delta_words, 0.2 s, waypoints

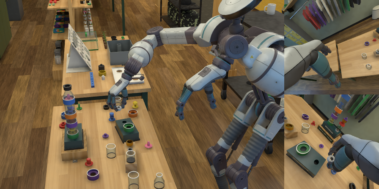R -147 988 1793, 0 100 0, -86 0 -52, 25, tips 21 31 153, 33 76 155, 9 77 154. L 188 621 1106, -1 100 -1, 90 1 43, 119, tips 22 14 152, 30 -130 154, 6 -130 154. Base. Camera 1123, 0 45 89, 100 1 0

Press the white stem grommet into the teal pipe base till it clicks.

R right 22 near 22 cw 2 close 15t502512498i499493498m500495498 L right 0 B500500500
